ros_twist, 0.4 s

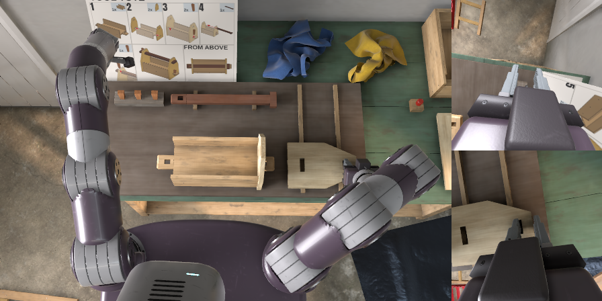R 359 -409 847, 57 0 -82, 0 -100 0, 30. L 565 350 958, 0 42 -91, 100 0 -1, 35. Base. Camera -7 -58 2192, 29 1 -96, 1 -100 -1

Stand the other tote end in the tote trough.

right_twist: {linear: {x: -0.001, y: 0.001, z: -0.001}, angular: {x: 0.00, y: -0.01, z: -0.01}}
right_gripper: {position: 0.000}
left_twist: {linear: {x: 0.000, y: 0.000, z: 0.000}, angular: {x: 0.00, y: 0.00, z: 0.00}}
left_gripper: {position: 0.035}
cmd_vel: {linear: {x: 0.000, y: 0.000}, angular: {z: 0.000}}
